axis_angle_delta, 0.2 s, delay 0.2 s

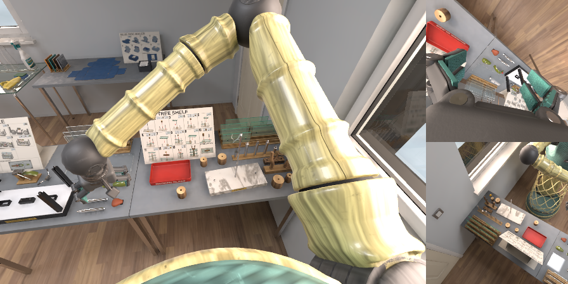R 573 156 348, 32 15 -94, -19 98 9, 112. Base. Head -23 45. Camera 126 -31 894, 65 -27 -70, -38 -92 0

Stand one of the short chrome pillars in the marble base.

position: 5.3 -6.8 -5.5; rotation: 0.06 -0.74 0.68 14.8; gripper: 9.4
base: 0.0 0.0 0.0
head: 0.1 0.0
